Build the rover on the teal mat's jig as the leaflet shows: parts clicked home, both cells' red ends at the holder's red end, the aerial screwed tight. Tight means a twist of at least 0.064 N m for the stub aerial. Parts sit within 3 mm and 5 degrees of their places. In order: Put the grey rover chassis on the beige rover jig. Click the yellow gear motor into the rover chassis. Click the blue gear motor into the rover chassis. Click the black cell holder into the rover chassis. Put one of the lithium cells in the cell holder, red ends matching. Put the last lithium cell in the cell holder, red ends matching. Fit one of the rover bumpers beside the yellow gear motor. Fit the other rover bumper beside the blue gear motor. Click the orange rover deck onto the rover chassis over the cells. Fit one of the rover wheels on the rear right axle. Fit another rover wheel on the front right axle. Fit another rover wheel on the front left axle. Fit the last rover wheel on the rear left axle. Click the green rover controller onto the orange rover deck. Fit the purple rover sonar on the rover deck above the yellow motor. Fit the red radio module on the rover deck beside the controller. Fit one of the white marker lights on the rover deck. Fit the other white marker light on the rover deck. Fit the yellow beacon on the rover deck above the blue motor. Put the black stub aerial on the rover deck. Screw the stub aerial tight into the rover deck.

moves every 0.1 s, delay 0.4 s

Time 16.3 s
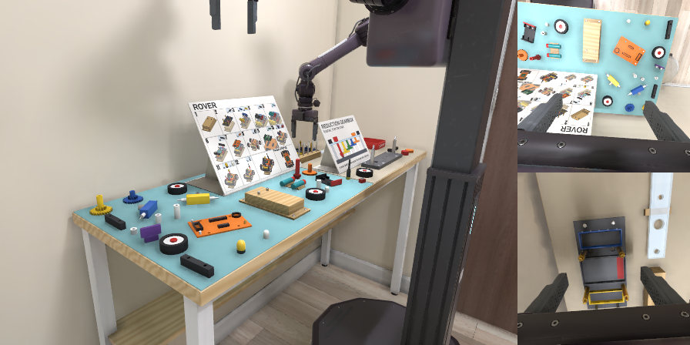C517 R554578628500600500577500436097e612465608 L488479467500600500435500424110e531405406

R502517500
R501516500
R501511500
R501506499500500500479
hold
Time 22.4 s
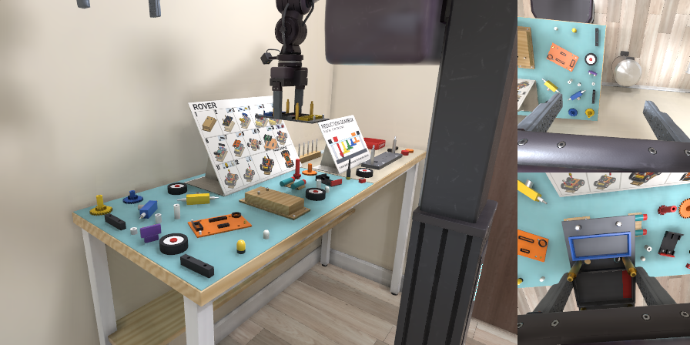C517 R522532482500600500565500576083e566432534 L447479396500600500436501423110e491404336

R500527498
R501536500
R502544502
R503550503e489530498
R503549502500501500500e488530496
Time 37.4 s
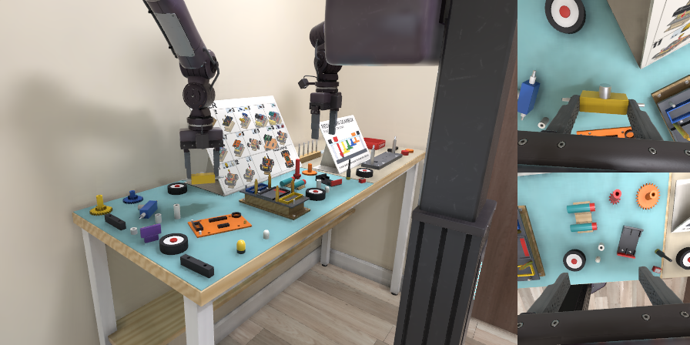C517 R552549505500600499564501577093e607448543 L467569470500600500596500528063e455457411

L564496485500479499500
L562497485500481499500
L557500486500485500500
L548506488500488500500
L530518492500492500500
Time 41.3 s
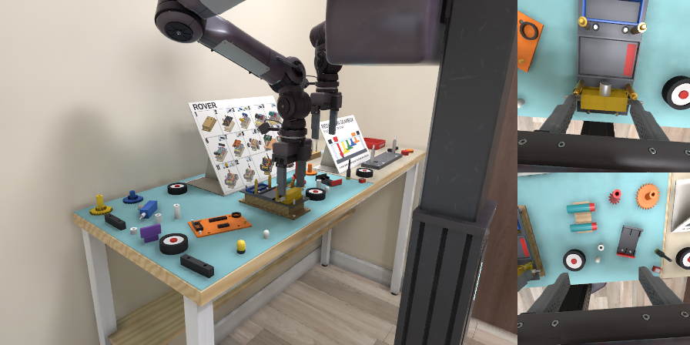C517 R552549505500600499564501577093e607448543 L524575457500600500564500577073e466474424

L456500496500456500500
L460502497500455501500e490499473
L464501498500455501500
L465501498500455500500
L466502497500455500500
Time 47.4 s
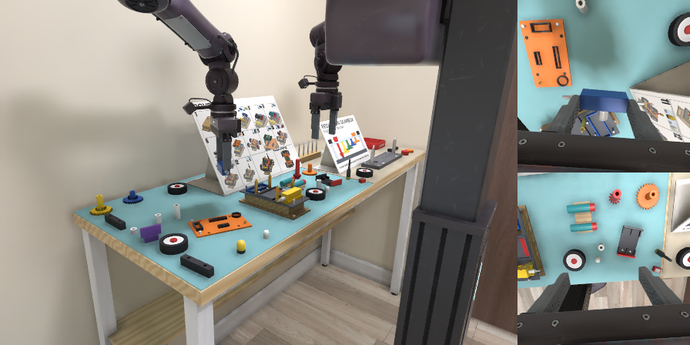C517 R552549505500600499564501577093e607448543 L481562469500600500477500597063e454464406

L526517507500530500500
L512525502500516500500
L504524499
L501519499501501500500
L500510499
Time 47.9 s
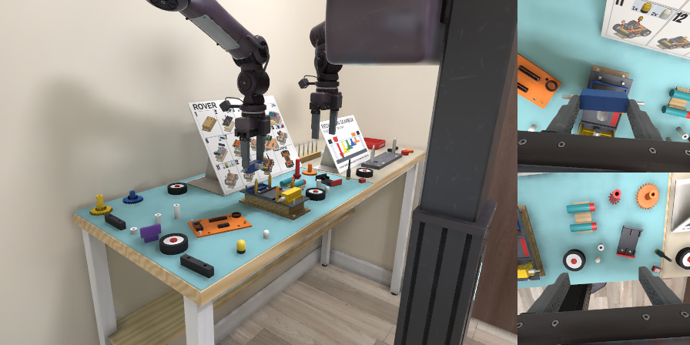C517 R553549505500600499564501577093e607448543 L500564476500600500557500582063e461460421

L500502498500500500500
hold
hold
hold
L500500498500501500500
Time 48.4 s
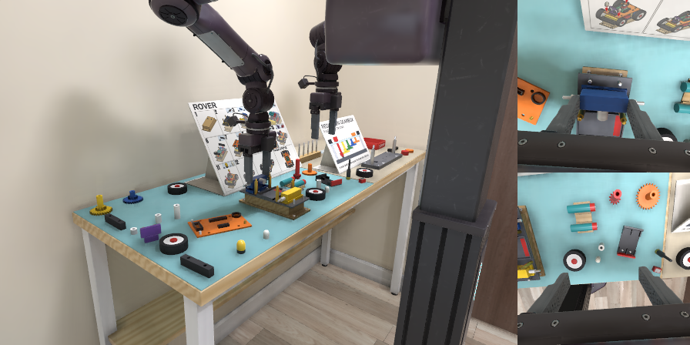C517 R552549505500600499564501577093e607448543 L502574476500600500564500577063e464466425

L501502498
L501503498501501500500
L501504499
L501505499
L500505499
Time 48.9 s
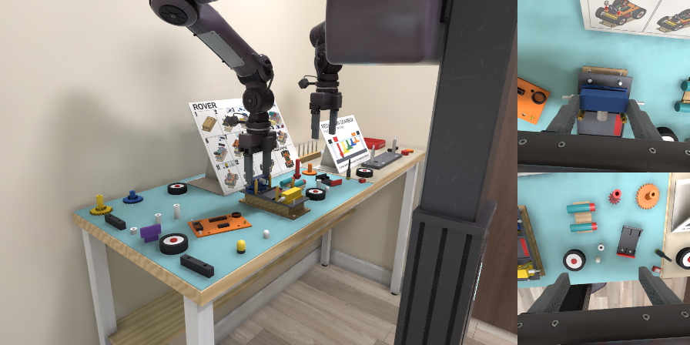C517 R552549505500600499564501577093e607448543 L502575476500600500565500576063e464466425

L500504499
L500504499
hold
L500499499500500500500
hold
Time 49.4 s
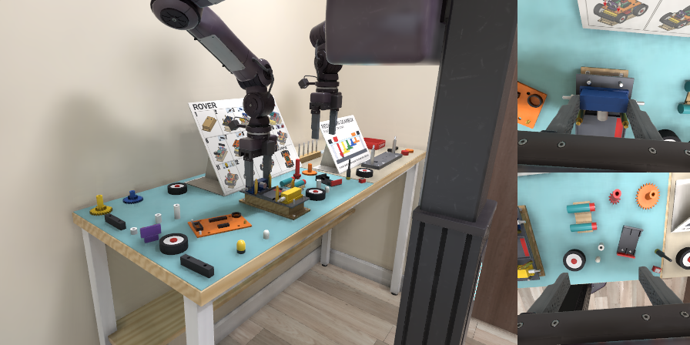C517 R553549505500600499564501577093e607448543 L502577476500600501565500576063e465468425

hold
hold
hold
hold
L500500499500500500514
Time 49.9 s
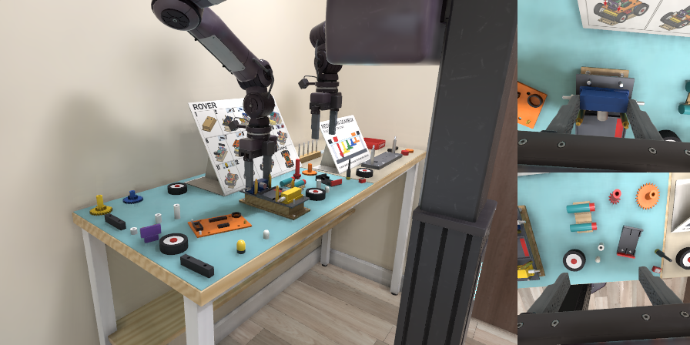C517 R552549505500600499564501577093e607448543 L502577476500600500565500576063e465468425

L500500499500500500510
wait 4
R500499498500500500497 L501499498
R502504501500507500500 L501493498
R505511506500517500507 L500485498
R507517509500528500500e514516499 L499477496
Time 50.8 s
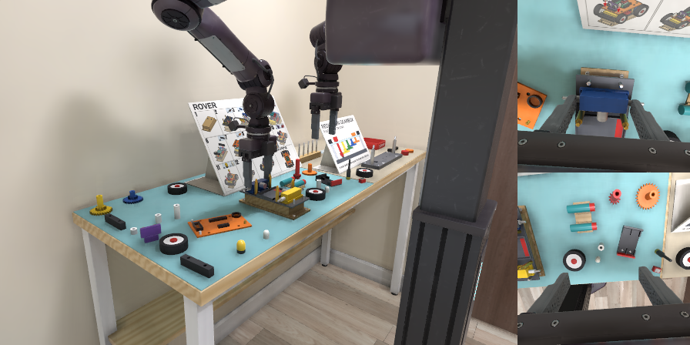C517 R552549505500600499564501577093e607448543 L502578476500600500565500576073e465468425

R509519511501537500500 L497471492
R509519510501541500500 L492470478
R507518509500542500500 L487472463
R506516508500542500500 L482475452
R506516508500542500500 L479477446
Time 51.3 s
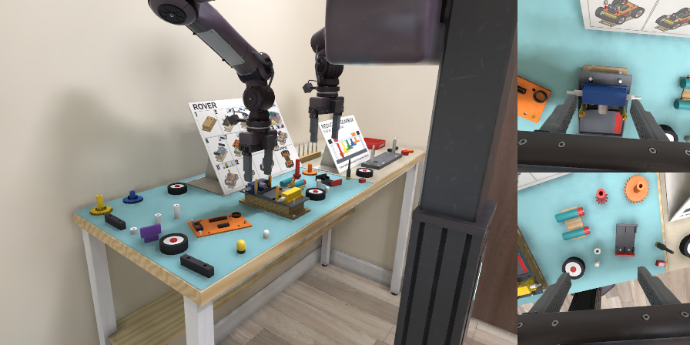C517 R554554508500600499581501559090e610452543 L502572475500600500565500576073e464465424

R507517508500542499500e502505499 L480478444e484481445
R507517509501542499500e501505500 L481478444e489480440
R506519510501541500500e500507499 L481479447
R507522508500539500500e501509499 L482481451
R506520505500530500500e498508500 L485486457
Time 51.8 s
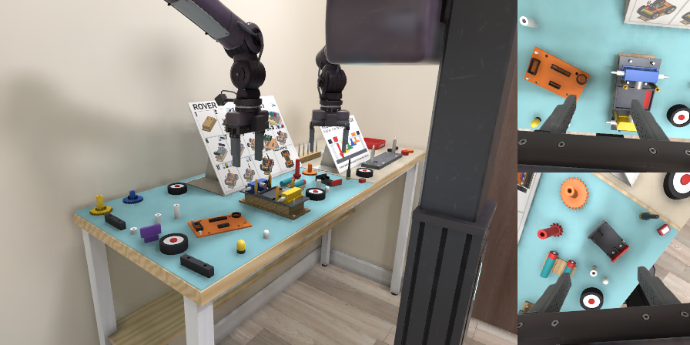C517 R558564514500600499598500483090e617457541 L494557455500600501565500576073e453455404

R503516503500519500500 L487493464
R501510501500510500500 L491501474
L494508485
L498509493
hold
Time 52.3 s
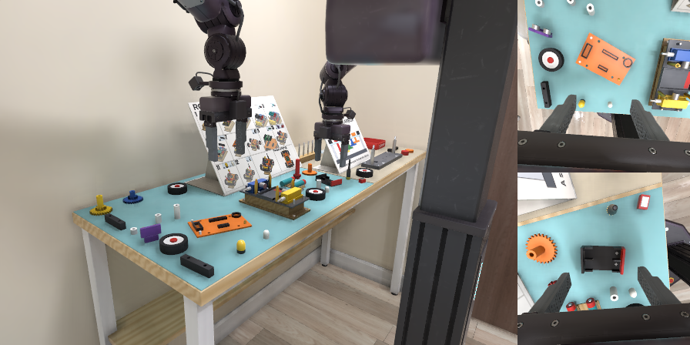C517 R562575518500600499562499422090e617461541 L484546428500600501565499576073e451447369

hold
hold
hold
hold
R500507499500499500495
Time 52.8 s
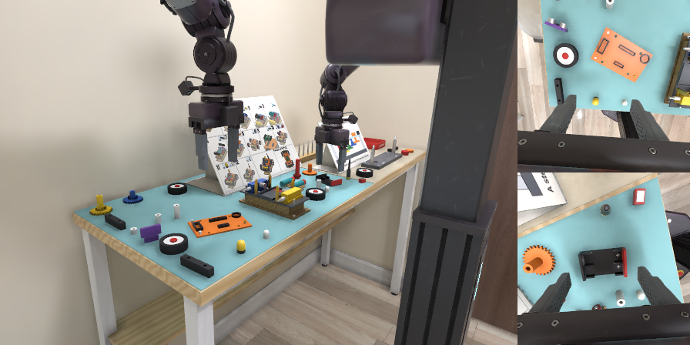C517 R562578519500600499555499416090e616462541 L481549420500600500565500576073e453449360

R500514499
R500516499
R500514499501500501505
R501514499
R501513499
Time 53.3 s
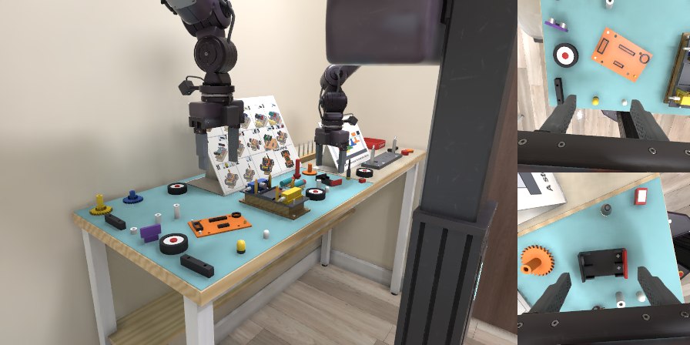C517 R562580519500600499556499417090e616463541 L482549420500600500565500576073e453449360

R501509499
R500505500500500500479
R500503499
hold
hold
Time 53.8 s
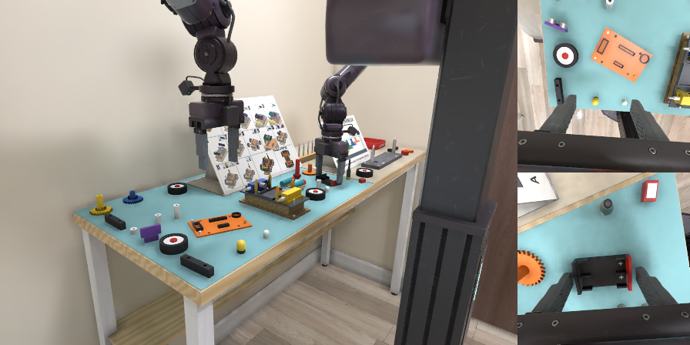C517 R562588519500600500556500417085e612467541 L482549421500600500565500576073e453449360

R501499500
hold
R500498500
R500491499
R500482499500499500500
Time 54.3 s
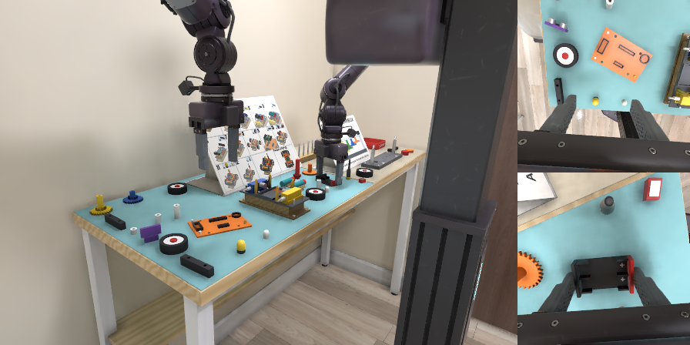C517 R561590519500600500556500417075e611467541 L481549421500600500565500576073e453449360

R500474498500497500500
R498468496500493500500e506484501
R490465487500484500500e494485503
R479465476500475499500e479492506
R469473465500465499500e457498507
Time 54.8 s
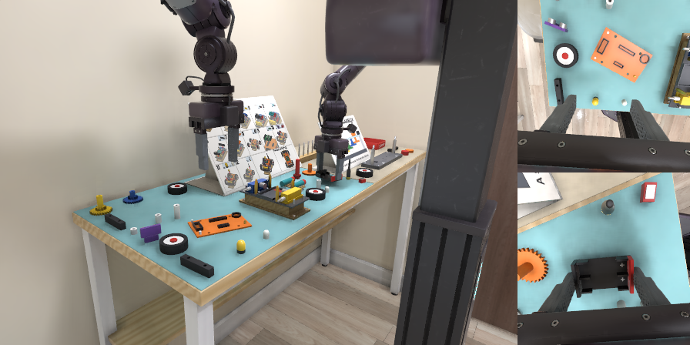C517 R561584519500600500557500418075e613466541 L481549421500600500565500576073e453449360

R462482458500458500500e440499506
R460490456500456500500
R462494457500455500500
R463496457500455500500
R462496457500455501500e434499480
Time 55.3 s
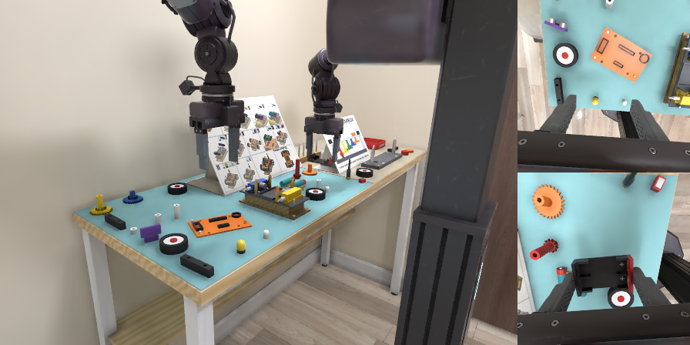C517 R550568507500600500587500452075e606460543 L482549421500600500565500576073e453449360

R461496456500456501500
R461497456500459501500
R465502459500467500500
R471508466500475500500
R483518479499485501500
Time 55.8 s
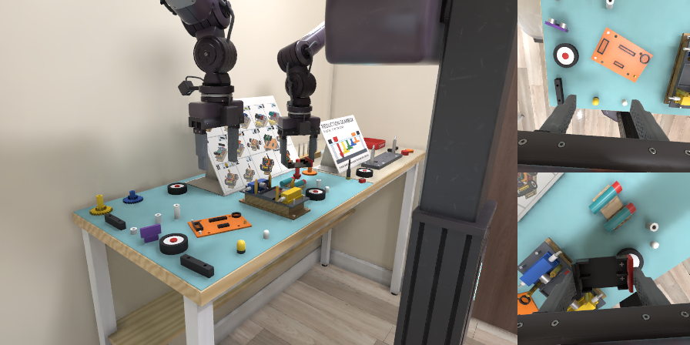C517 R528565483500600500594500535075e569461538 L481549420500600500565500576073e453449360

R494525492499493501500
R500524500
R501518501
R502510500
hold
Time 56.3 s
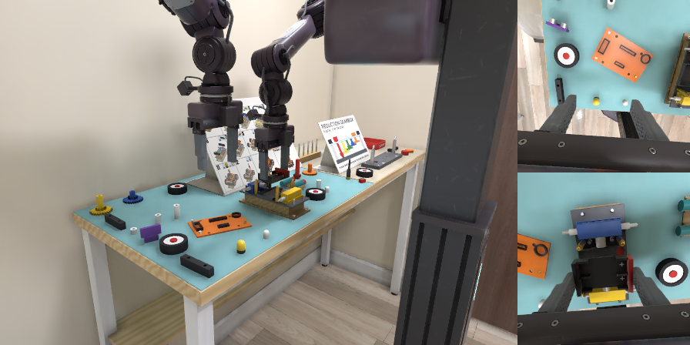C517 R513570466500600500566500575075e546464522 L481549420500600500565500576073e453449360

hold
hold
R501499501
hold
R502499501
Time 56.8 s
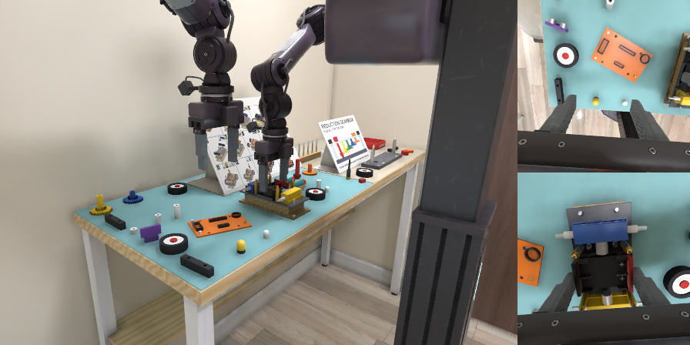C517 R513577466500600500565500576075e545469521 L481549420500600500565500576073e453449360

R502499502
hold
hold
hold
R502501500
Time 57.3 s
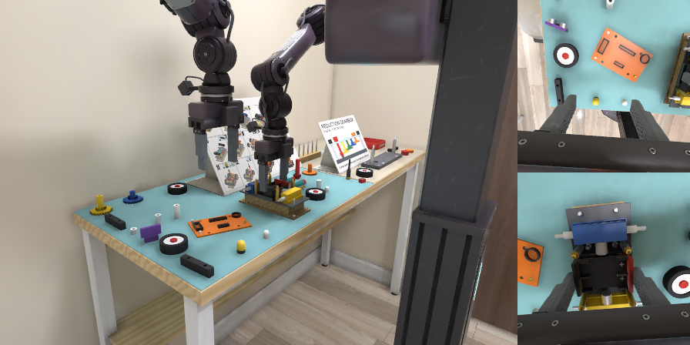C517 R513577466500600500566500576075e545469521 L481549420500600500565500576073e453449360

R502502499
R502503498
R502504499
R502505500
R501504501e497499497
R501504500e497499497
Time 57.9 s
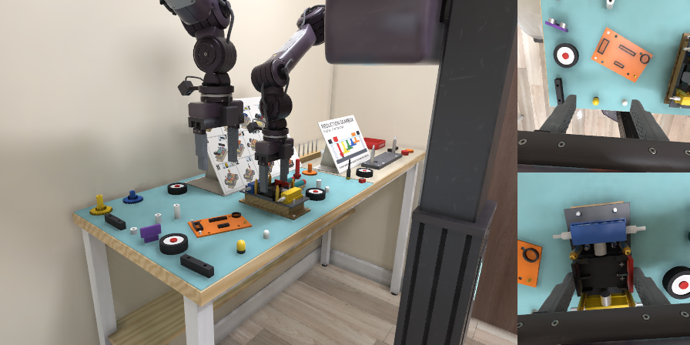C517 R513578466500600500565500576075e545469521 L481549420500600500565500576073e453449360

R501504500500500500500e499502498
R501504500
R501500500500500500500
hold
hold
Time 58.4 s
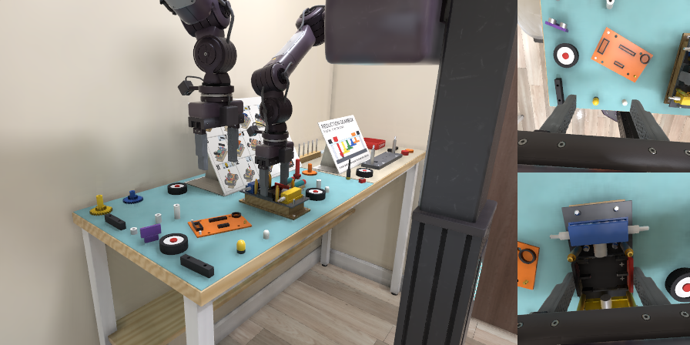C517 R513580466500600500565500576075e545470520 L481549420500600500565500576073e453449360

hold
hold
hold
R501500500500500500514
R501500500500500500510
hold
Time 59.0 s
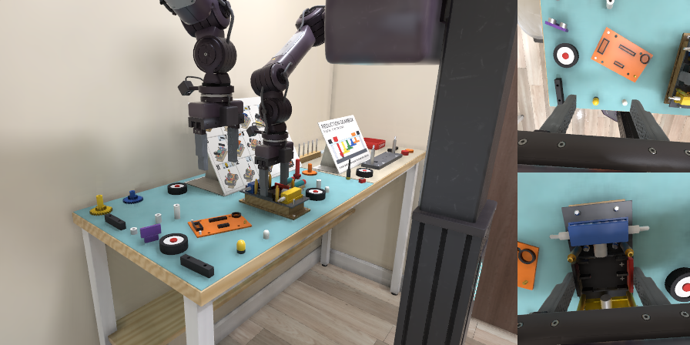C517 R513580466501600500565500576075e544470520 L481549420500600500565500576073e453449360

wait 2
R502499500
hold
R501494501
R501487500
R502478500
R502472502500502500500
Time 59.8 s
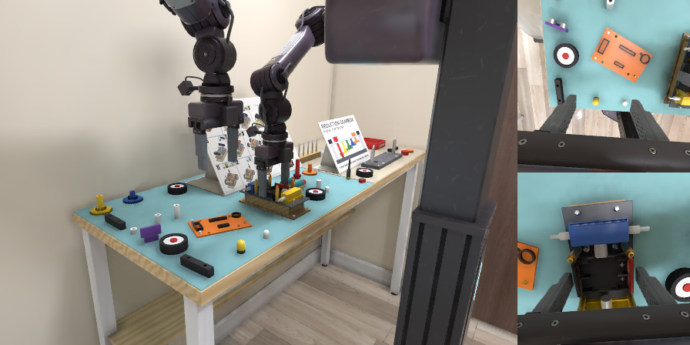C517 R513580466501600500565499576085e544470520 L481549420500600500565500576073e453449360

R507474512500511501500
R516482526500523500460
R521492536500534500460
R523499539500541500460e539501526
R523503538500544500460e540503522
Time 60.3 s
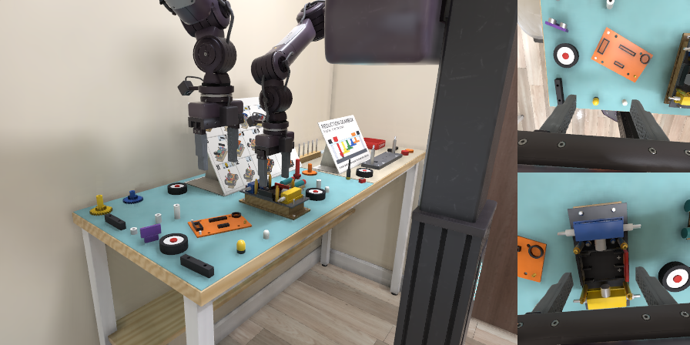C517 R513571467501600500566500575085e545465522 L481549420500600500565500576073e453449360

R521505536500545500464e540503519
R520507536500545500500e540502516
R521508536500544500500
R520512533501539500500
R517517529501531500500
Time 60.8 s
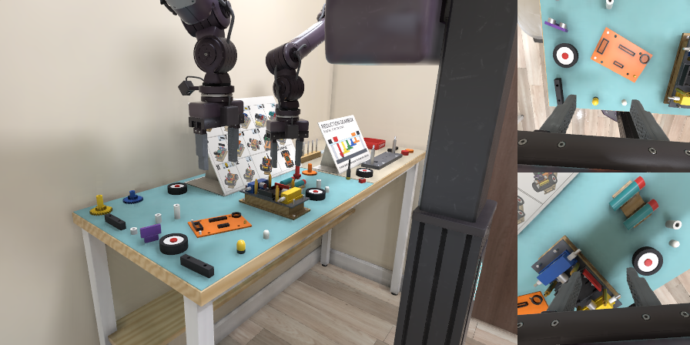C517 R524567485500600500598500519053e565464536 L481549421500600500565500576073e453449360

R512518520500521500500
R506517510500513500500
R502511503500507500500
R501504500
hold
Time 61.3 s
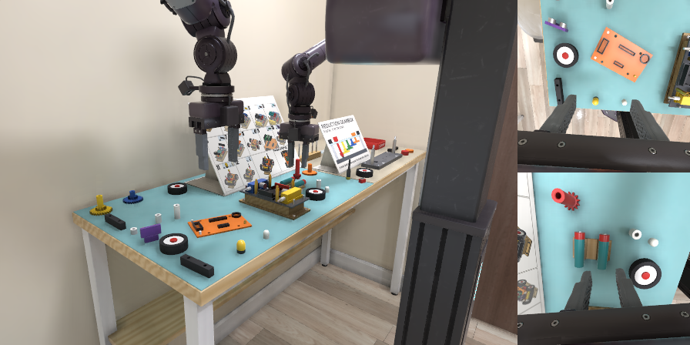C517 R534574503500600500584500446032e585467542 L482549420500600500565500576073e453449360

hold
hold
hold
R500499499
R500500498
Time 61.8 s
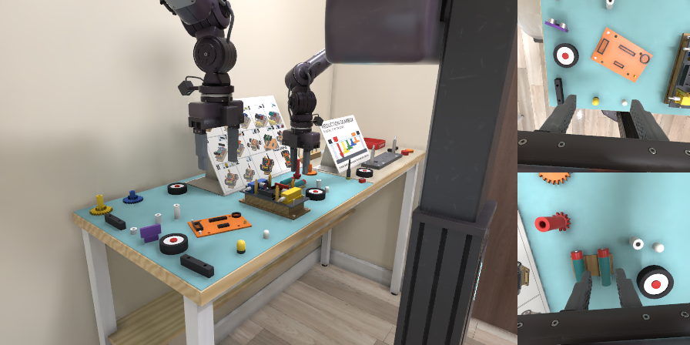C517 R535579506500600500576500435032e588469541 L481549420500600500565500576073e453449360

R500500498
hold
hold
R501500500500500500495
R501506499
R500512498500501500500
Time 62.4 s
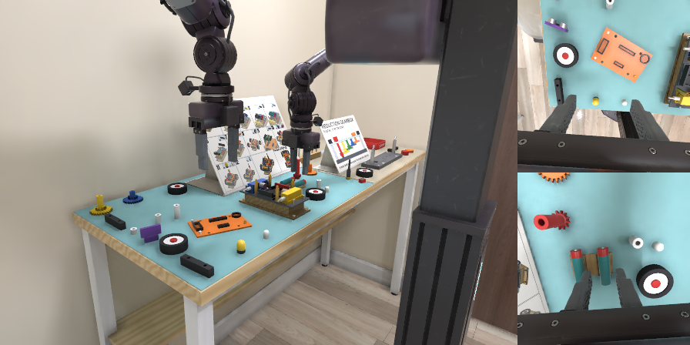C517 R535579506500600500577500436032e587469541 L481549420500600500565500576073e453449360

R501513498500501500505
R501513499
R501512500
R501511500
R501509500
R500506499501500500481e494501499
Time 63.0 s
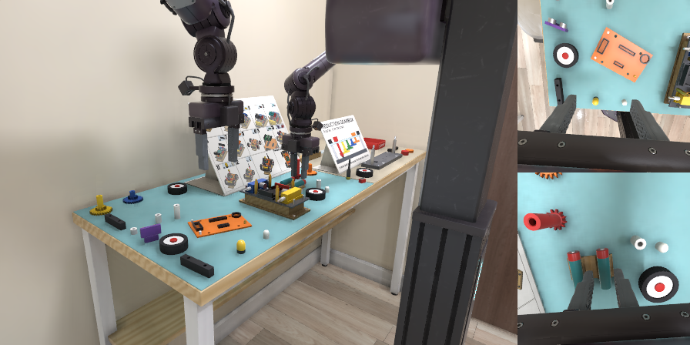C517 R535583505500600500576500435027e586472541 L481549420500600500565500576073e453449360

hold
R501500500500500500500
hold
hold
hold
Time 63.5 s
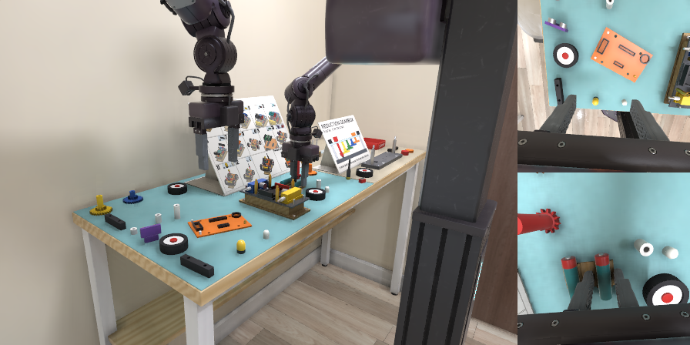C517 R535589505500600500576500435027e584474539 L481549421500600500565500576073e453449360

R501498500
R501491499
R500481499
R499471497
R496464492
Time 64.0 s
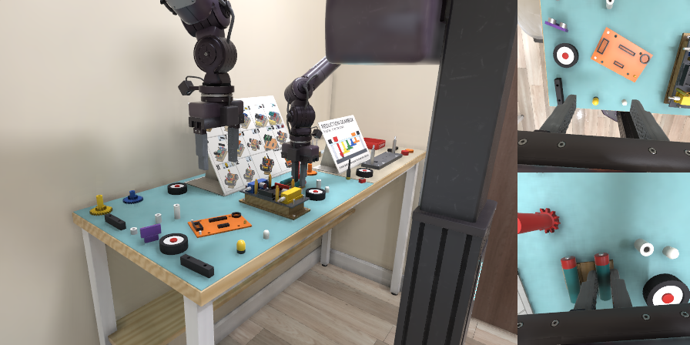C517 R535589505500600500576500435017e584474539 L481549420500600500565500576073e453449360

R487462479e483487500
R479465465e466492494
R472474454e453499487
R467485447e445505479
R467493447e445507473
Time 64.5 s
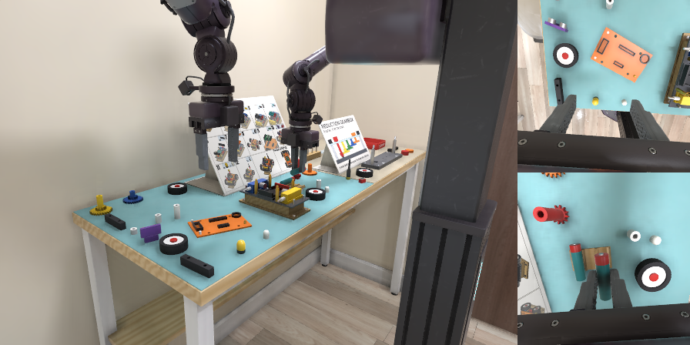C517 R533575503500600500576500435017e586469541 L482549421500600500565500576073e453449360

R471498451e448500470
R479508463e461500474
R487516476e476508479
R495519489e490511488
R499517498
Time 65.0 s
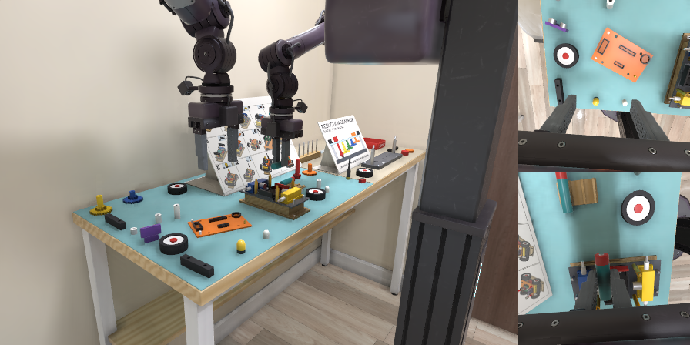C517 R516565477501600500576500435017e561469532 L481549420500600500565500576073e453449360

R501510501
R502503501
hold
hold
hold
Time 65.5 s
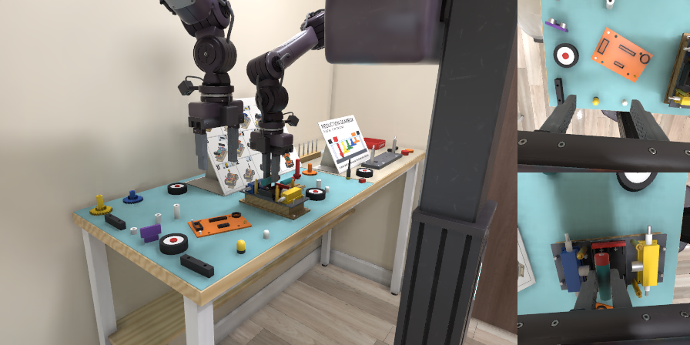C517 R511574468501600500576500435017e548472523 L481549420500600500565500576073e453449360

R501499500
R501500500
R501502500500500501500
R501504499
R501504500
R501504500
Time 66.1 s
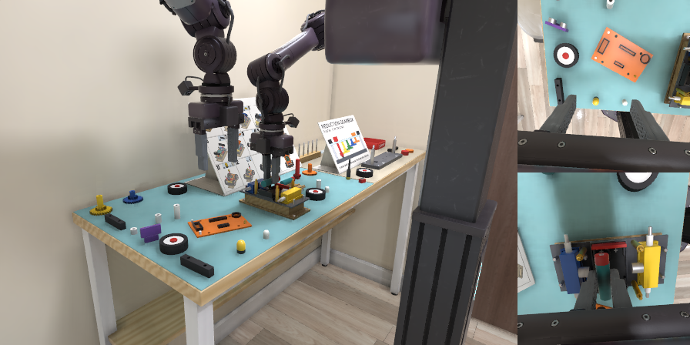C517 R511574468500600500576500435017e549473523 L481549420500600500565500576073e453449360

R501504500
R501504500
R501504500
R501504500
R501504500
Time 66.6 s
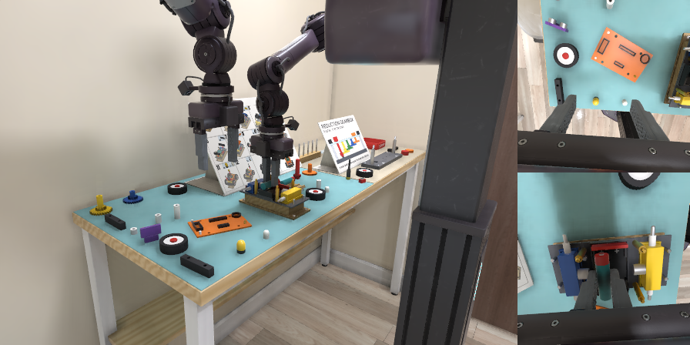C517 R511576468500600500576500435017e549474522 L481549420500600500565500576073e453449360

R501505500
R501506500
R501507500
R501507500
R501506500
